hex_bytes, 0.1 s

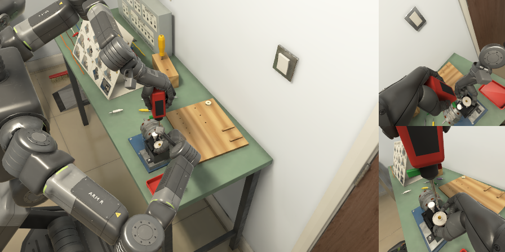R -79 907 771, -61 74 27, 41 0 91, 22, tips 16 20 124, 16 71 124, 6 43 73, -10 40 65, -21 39 59. L -78 719 777, 0 100 0, -96 0 -27, 36, tips 15 -20 124, 21 -70 125, 4 -71 125, -13 -68 121, -27 -67 109. Base. Camera 992, 2 72 69, 100 -3 0

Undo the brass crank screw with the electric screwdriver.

800800800800800800AD280080080080080080080080080080080080080080080081C80E83080680C88AC75800800800800800800800800800800800800800800800800800800
